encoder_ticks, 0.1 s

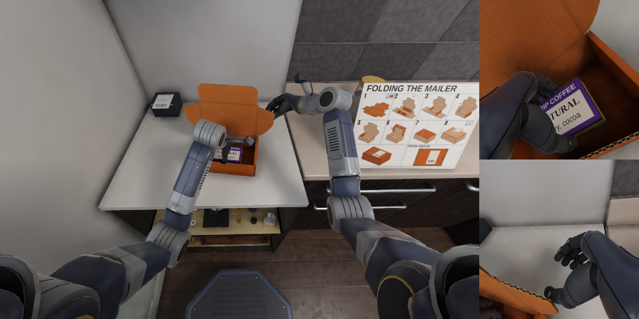R joints 19 50 -20 75 45 -72 32, 663 -125 146, 9 71 -70, 99 -14 -1, 44, tips 15 18 125, 21 76 125, 4 76 125, -13 77 121, -27 79 109. L joints -12 35 -12 90 -3 -87 15, 558 37 36, 1 0 -100, -99 15 -1, 70, tips 15 -5 124, 21 -89 125, 4 -90 125, -13 -90 121, -27 -87 109. Torso joints 469. Base. Camera 109 -2 554, 63 -1 -78, -2 -100 0
2264,2611,1823,2900,2559,1225,2410,44,15,18,125,21,76,125,4,76,125,-13,77,121,-27,79,109,1908,2443,1908,3066,2014,1055,2224,70,15,-5,124,21,-89,125,4,-90,125,-13,-90,121,-27,-87,109,469,0,0,2048

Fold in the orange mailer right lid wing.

2283,2560,1821,2985,2548,1194,2427,44,15,18,125,22,76,125,4,76,125,-13,76,122,-28,79,109,1908,2437,1908,3062,2014,1060,2225,55,16,-19,124,21,-83,125,4,-86,125,-13,-87,121,-27,-88,110,468,0,0,2048
